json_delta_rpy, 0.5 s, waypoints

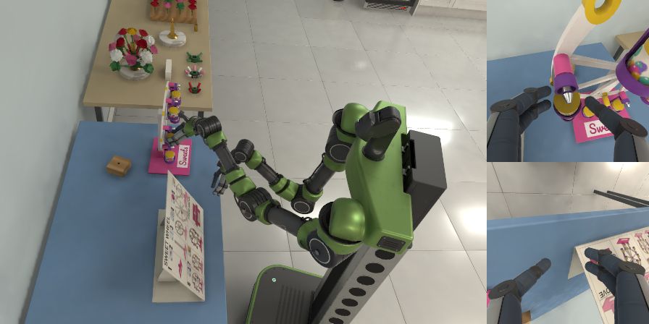R 529 -190 76, 24 55 -80, -46 79 40, 50, tips 0 -34 145, 12 33 147, -12 33 147. L 751 -244 270, 74 8 -66, 3 -100 -9, 49, tips 0 34 145, 12 -33 146, -12 -32 146. Base. Camera 314 946 1495, 7 -68 -73, -96 -23 13

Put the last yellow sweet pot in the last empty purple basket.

{"right": {"thumb": {"thumb_x": 0.0, "thumb_y": -0.2, "thumb_z": 0.0}, "index": {"index_x": 0.0, "index_y": 0.2, "index_z": 0.0}, "middle": {"middle_x": 0.0, "middle_y": 0.2, "middle_z": 0.0}}, "left": {"position": {"x": -54.3, "y": 0.3, "z": 13.6}, "rotation": {"roll": 0.0, "pitch": 0.5, "yaw": -0.3}, "thumb": {"thumb_x": 0.0, "thumb_y": 0.3, "thumb_z": 0.0}, "index": {"index_x": 0.0, "index_y": 0.5, "index_z": 0.0}, "middle": {"middle_x": 0.0, "middle_y": -0.3, "middle_z": 0.0}}, "base": {"forward": 0.1, "left": 0.2, "turn_left": 0.0}}
